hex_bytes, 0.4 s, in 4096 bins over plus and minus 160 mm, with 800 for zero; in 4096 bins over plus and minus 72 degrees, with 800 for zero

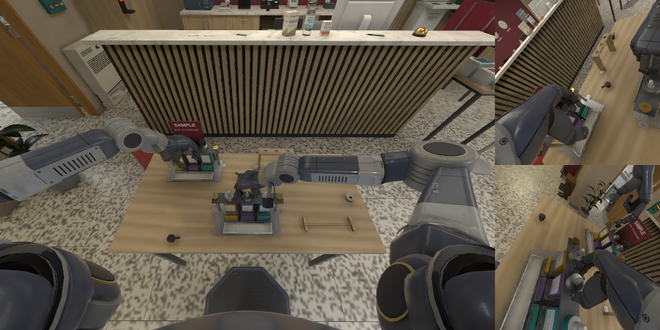R 1 571 295, 0 100 -1, -94 0 33, 26, tips 10 26 124, 25 66 125, 7 68 125, -10 40 62, -21 40 56. L -218 477 389, 0 100 0, -57 0 -82, 41, tips 15 -19 124, 24 -75 126, 6 -75 126, -10 -40 66, -21 -39 59. Base. Head 0 52. Camera 721, 0 79 61, 100 0 0

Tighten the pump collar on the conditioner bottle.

7FB7FD7FD8077FD84FE1E81E8118018008008008008008008017FF7F07FE8017E180080080080080080092F800800800800800800800800800800800800800800800800800800800800
